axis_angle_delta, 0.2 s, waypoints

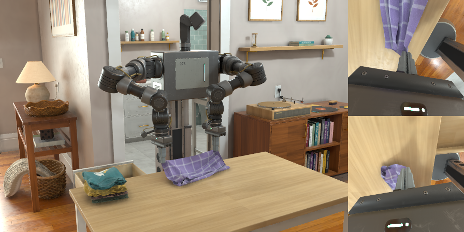R 444 -345 897, 3 1 -100, -99 -11 -3, 1. L 406 -26 895, 3 0 -100, -99 -11 -3, 2. Base. Camera 1903 -1036 1445, -87 45 -21, 46 89 -1

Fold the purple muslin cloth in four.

right position: 0.7 0.3 1.9; rotation: -0.52 0.04 0.85 0.1; gripper: 0.0
left position: 0.8 0.2 1.8; rotation: 0.48 0.70 0.52 0.3; gripper: 0.0
base: 0.0 0.0 0.0
